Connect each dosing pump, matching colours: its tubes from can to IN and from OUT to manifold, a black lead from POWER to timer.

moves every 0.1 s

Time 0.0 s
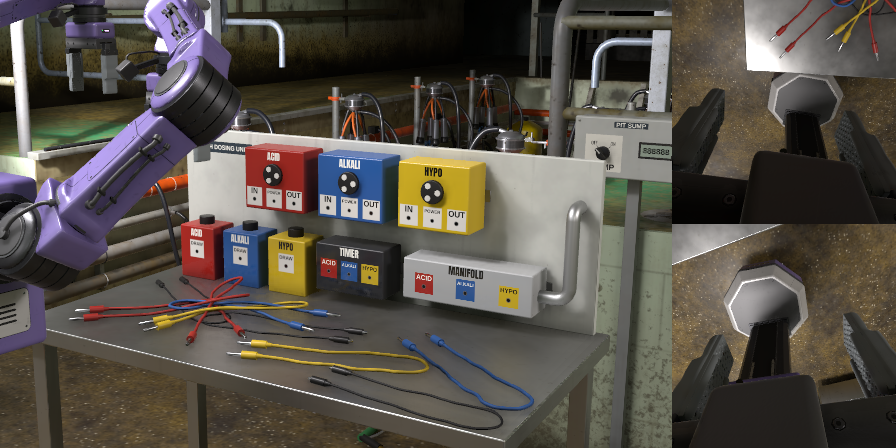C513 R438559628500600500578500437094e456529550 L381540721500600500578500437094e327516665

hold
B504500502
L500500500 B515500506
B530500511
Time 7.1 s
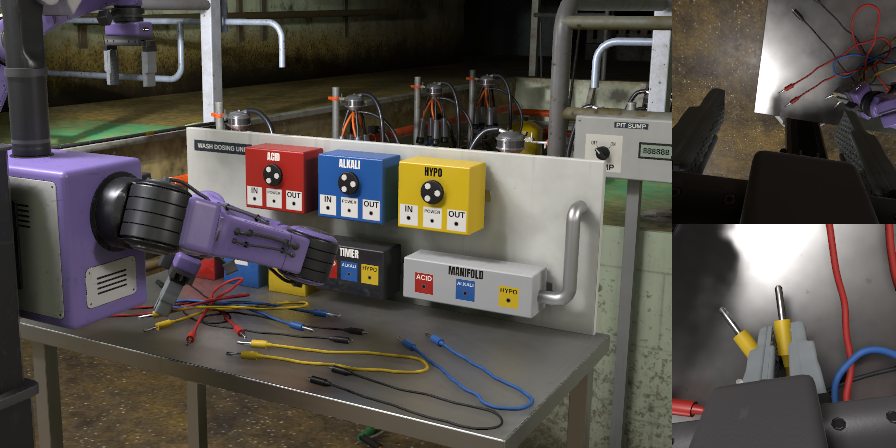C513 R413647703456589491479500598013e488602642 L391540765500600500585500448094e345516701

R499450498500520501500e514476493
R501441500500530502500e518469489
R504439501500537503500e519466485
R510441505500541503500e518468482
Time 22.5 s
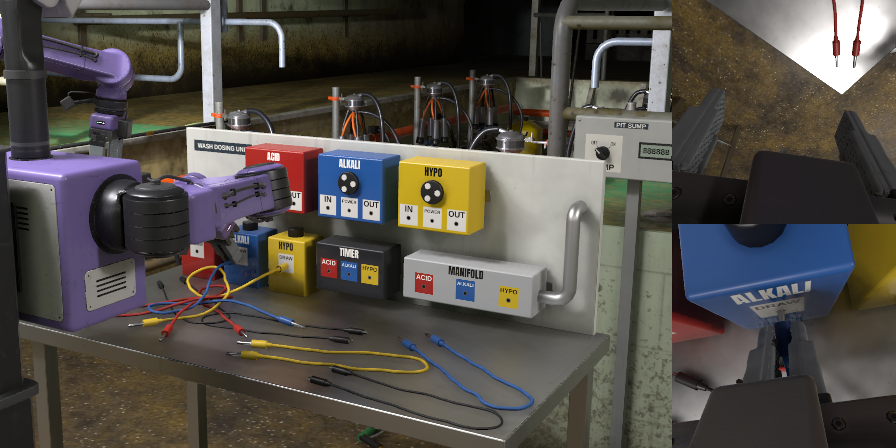C513 R443636765533578553585500447013e469579665 L379586743486599502489500401094e317514699

R512500519
R513500519
L501503505499500500500
R509501514
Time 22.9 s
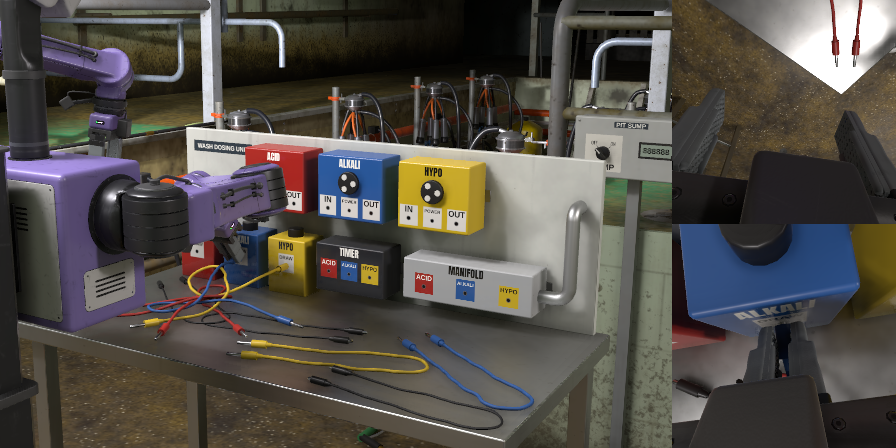C513 R445636767532579553585500448013e467579666 L379585743486599502489500401094e317514699

R508501511
hold
hold
hold
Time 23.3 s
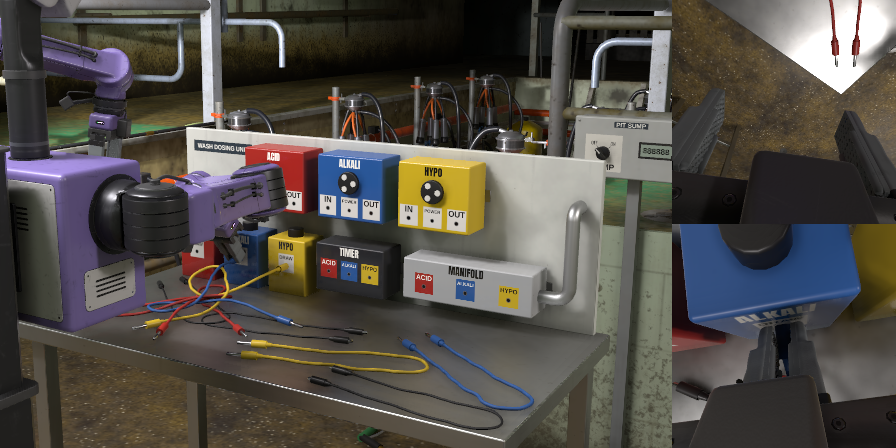C513 R445636767533578553585500448012e467579666 L379585743486599502489500401094e317514699

R502501503e504502497
R499501497e507502496
R498501496
hold
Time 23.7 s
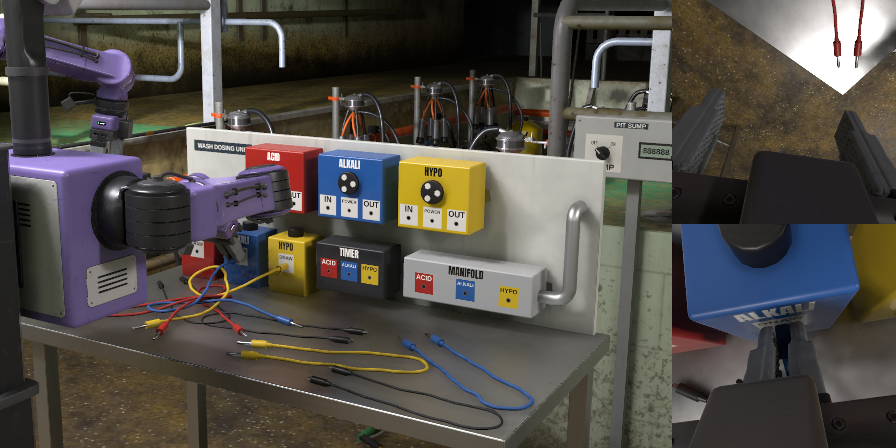C513 R445636767533577555585500448012e469579666 L379586744486599501489500401094e317513700

hold
hold
hold
R500499499500500500500
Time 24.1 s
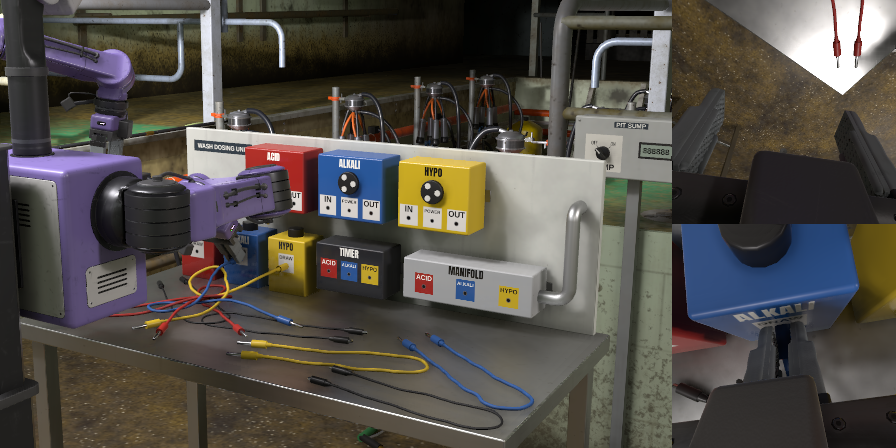C513 R445636767533576555585500448012e469580665 L379586744486599501489500401094e317513700

L500499499
hold
hold
R500500500
hold
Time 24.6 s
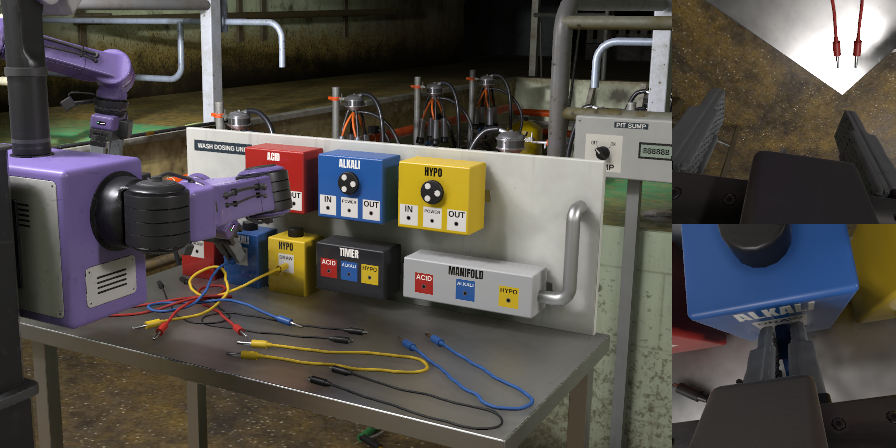C513 R445636767533576555586500448012e469579665 L379586744486599501489500401094e317513699

hold
hold
R500500499500500500517
R499500498
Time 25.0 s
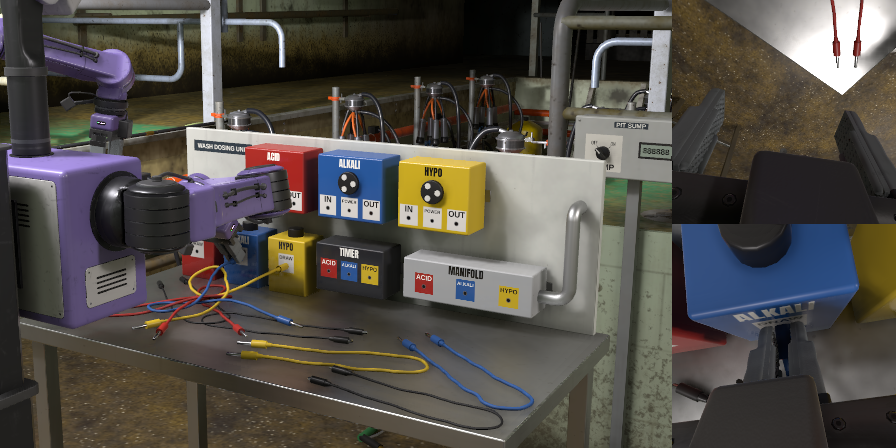C513 R445636767533576555585500448017e468580665 L379586744486599501489500401094e317513699

R498500497
R498500497
hold
hold
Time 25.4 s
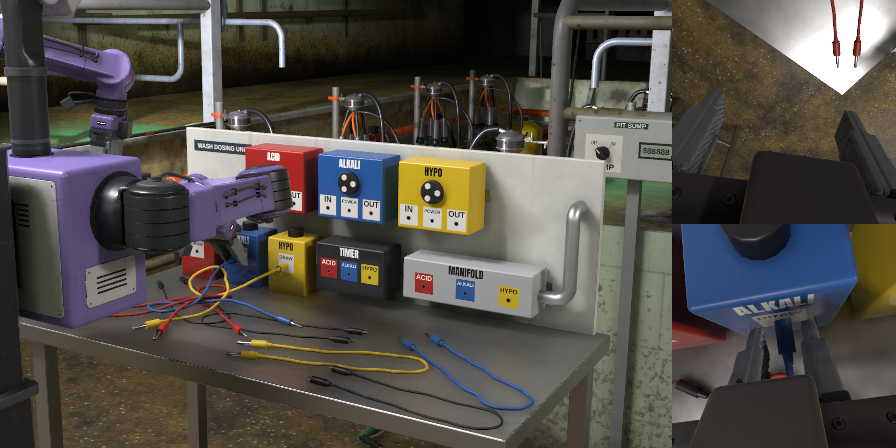C513 R445637766533576555586500448029e469579665 L379586744486599501489500401094e317513699

hold
R499497497
R496492494
R492484489499499500500
R487478485498496501500
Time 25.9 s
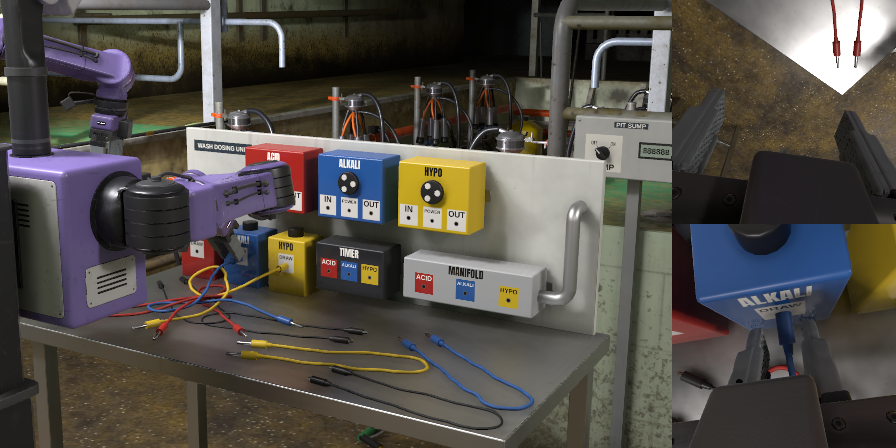C513 R443633764533577555586500449029e470578665 L379586744486599501489500401094e317513700

R481479487495489502500e510490493
R476485493492479504500e509498494
R473494501488470504500e502506499
R471500507485464504500e494509504
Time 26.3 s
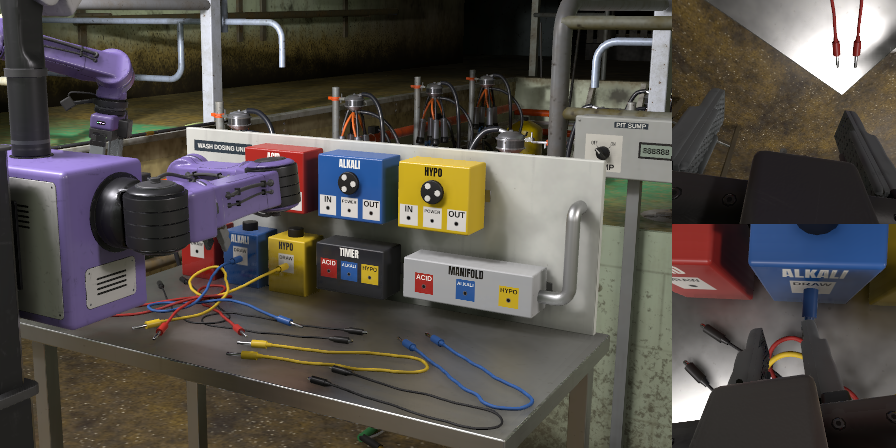C513 R434628762515583553596500473029e473576663 L379586743486599502489500401094e317514699

R470504510484461502500e483511510
R470505510484459501500e473511516
R472505509484460499500e463511518
R474504508485461497500e452507521
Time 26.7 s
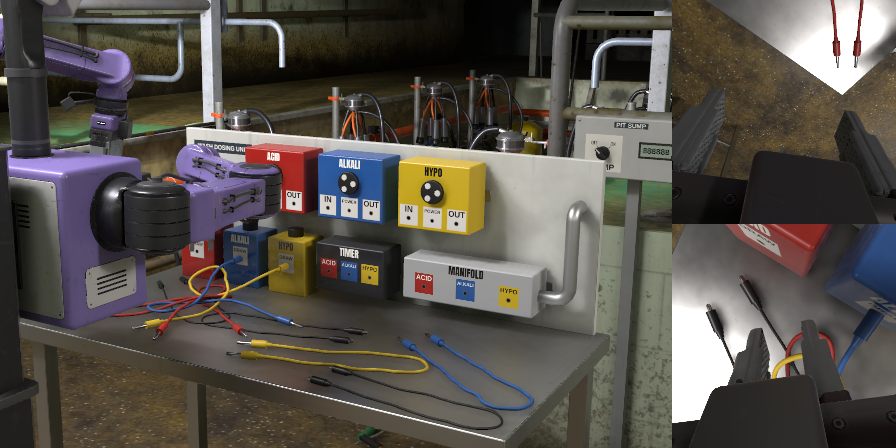C513 R424630765492593536598500521029e464579668 L379586744486599501489500401094e317514699

R479504506487467496500
R485503504491475496500
R492502502495485497500
hold
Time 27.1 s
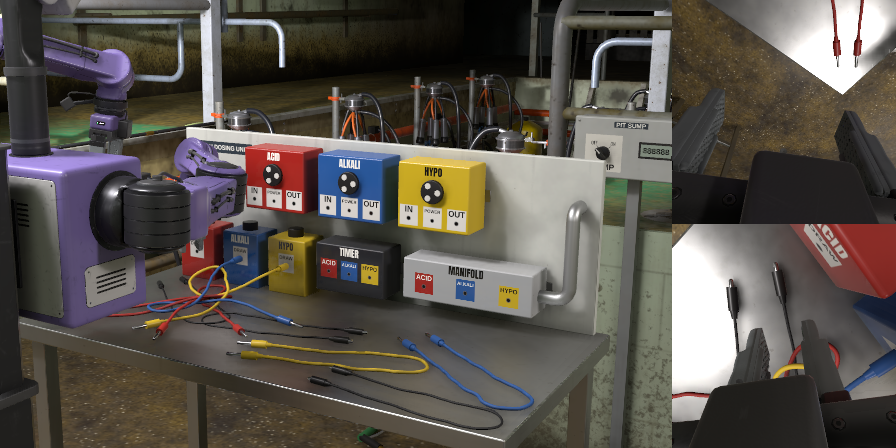C513 R419631767487597522587500549029e448580673 L379586744486599501489500401094e317513700

hold
R501500500500500500500
R500500501
hold
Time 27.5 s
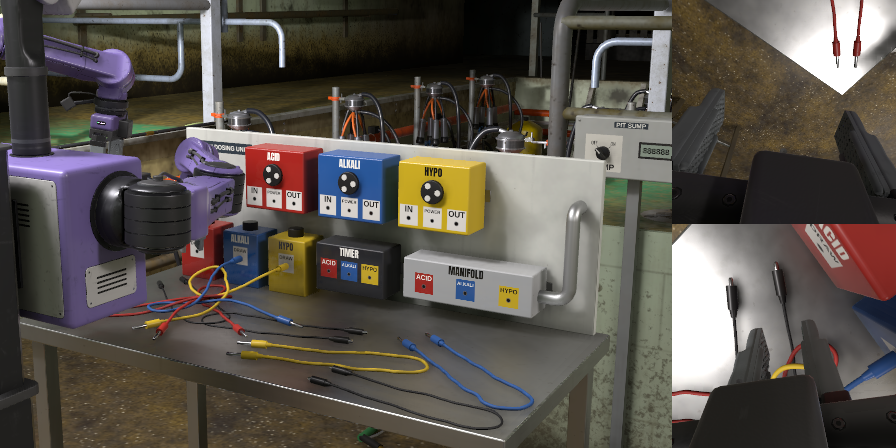C513 R419631767487597522587500549029e447580673 L379586744486599501489500401094e317513700

hold
R500501500501500500500
R498507504505500500500
R495516509510500501500
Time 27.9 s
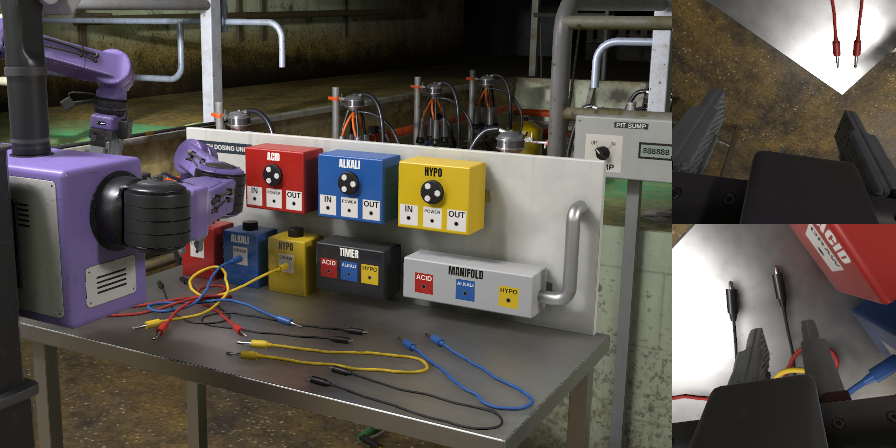C513 R418632768487596525587499549029e448580673 L379586744486599501489500401094e317513700

R490529516518499501500
R487539521524498502500e523529490
R487540520524497502500e517530492
R490535515519498502500e509527494
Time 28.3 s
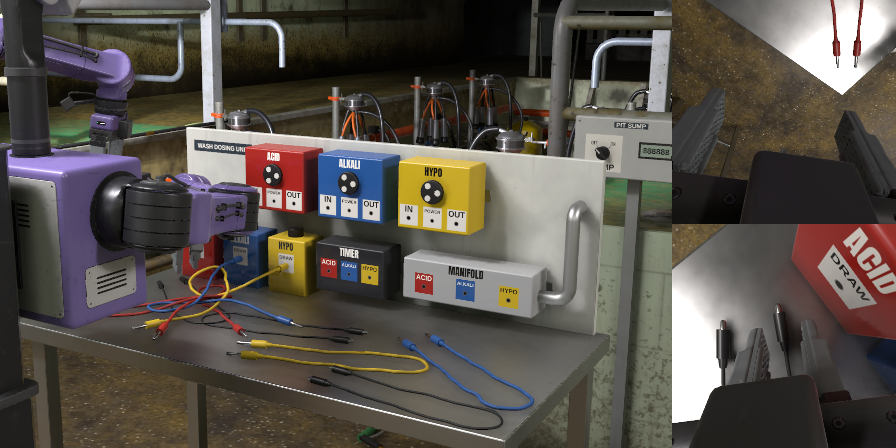C513 R414645774485586548586488550029e454588671 L379586744486599501489500401094e317513699

R494523508
R497515503505500500500
hold
R500503500501500500470
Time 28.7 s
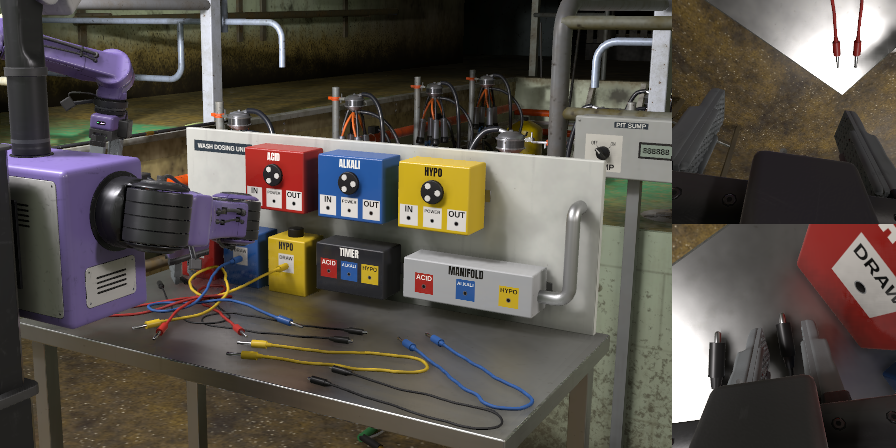C513 R413650776484583554586484549029e454593670 L379586744486599501489500401094e317513699

hold
hold
hold
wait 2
R499491498
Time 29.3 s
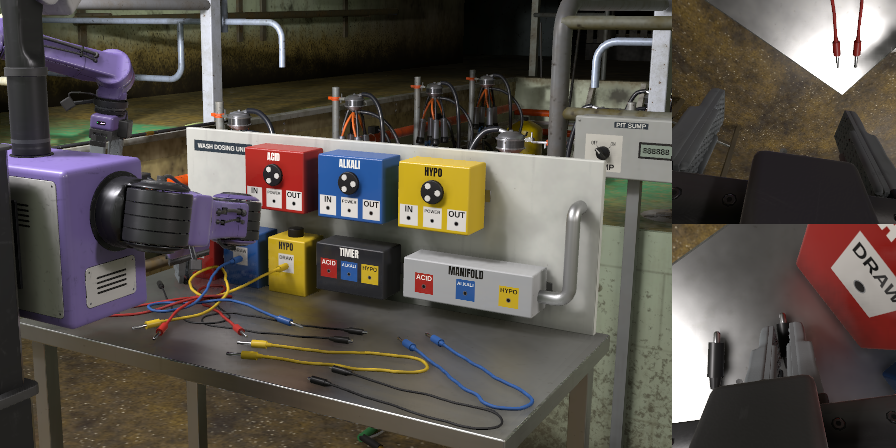C513 R413650776484582554586484549010e455593670 L379586744486599501489500401094e317513699

R497482494
R492468482
R488460469e531480491
R486456453e539476486
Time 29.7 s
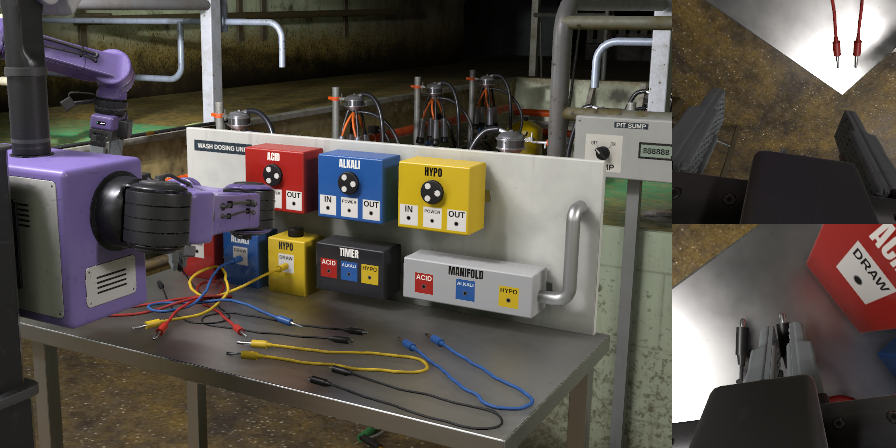C513 R410639769484582555586484549010e461587668 L379586744486599501489500401094e317513700

R488456442e541476482
R496458436e544474476
R506460433e545474471
R519463434e546474463
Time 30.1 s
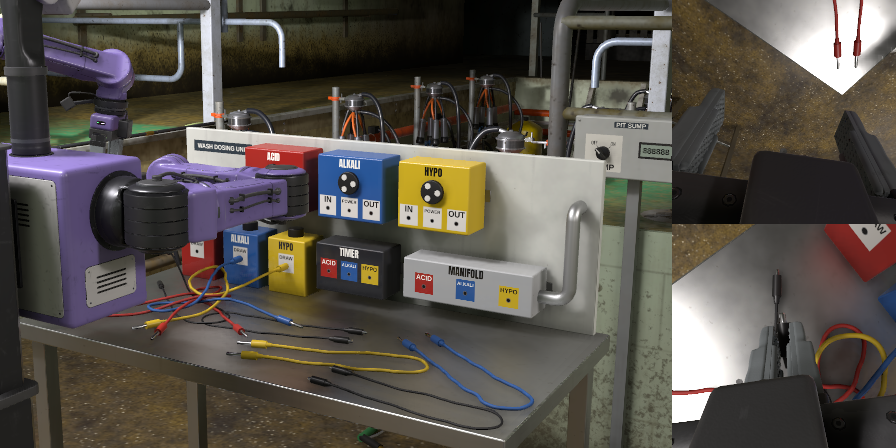C513 R409624747484582555586484549010e477579660 L379586744486599501489500401094e317513700

R529468435498502500500e545476457
R541475438498508501500e544480450
R551481442498516502500e541484445
R560489448498524504500e536488442
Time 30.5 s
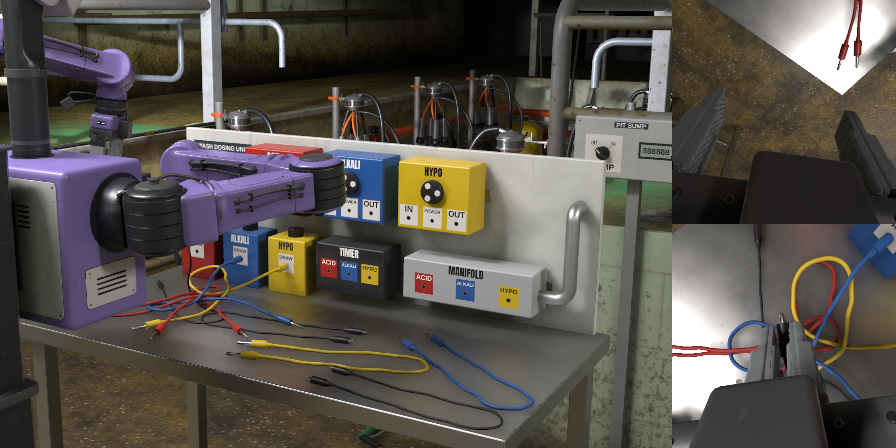C513 R424616725489582556591486538010e493572643 L379586744486599501489500401094e317514699

R567496454498531505500e531493441
R573505462499535505500e525497442
R576510470500537505500e520502445
R578517481500536505500e513508455
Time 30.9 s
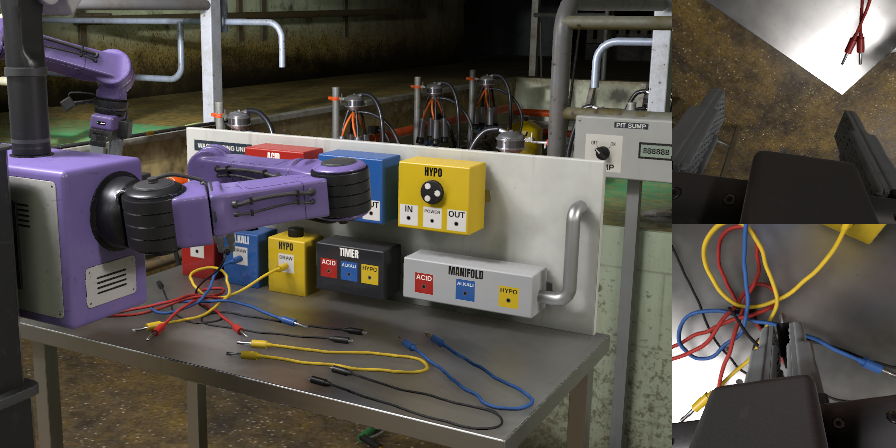C513 R449617712507582557600493498010e503570622 L379586744486599501489500401094e317513700

R578522492500534504500e510511464
R576528506501531504500e504512481
R571531519502528503500e501512497
R563531532502523502500e498514514
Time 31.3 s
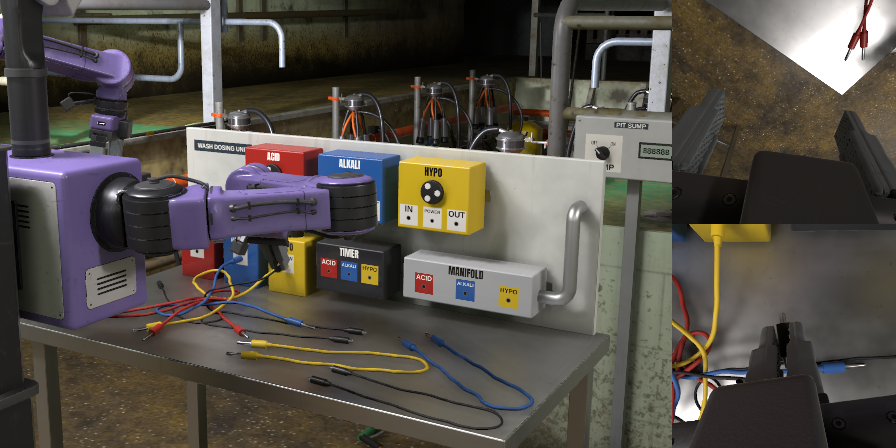C513 R476627715523582552592499462010e505574613 L379586743486599501489500401094e317514699

R554528540501518501500
R542521542501512501500
R532514538501507500500
R520506529501503500500
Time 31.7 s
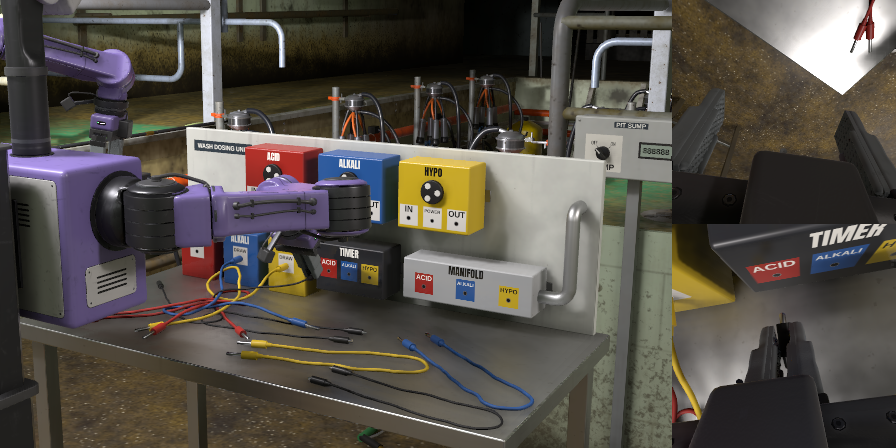C513 R490634729529582548586500448010e503577623 L379586744486599501489500401094e317513699

R512502519
hold
R502499504
hold
